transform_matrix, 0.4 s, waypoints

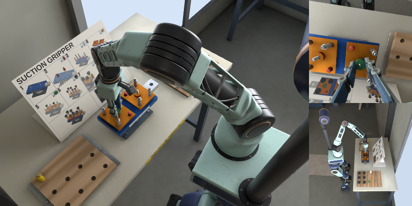R 453 60 936, 0 1 -100, -25 97 1, 27. Base. Camera 43 483 1794, 29 -50 -82, -86 -51 0
matrix: -0.968 -0.252 -0.003 0.453 -0.252 0.968 0.006 0.060 0.001 0.006 -1.000 0.936; gripper: 0.027
base: 0.000 0.000 0.000

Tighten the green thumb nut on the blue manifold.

matrix: -0.940 -0.342 -0.003 0.453 -0.342 0.940 0.006 0.060 0.001 0.007 -1.000 0.936; gripper: 0.038
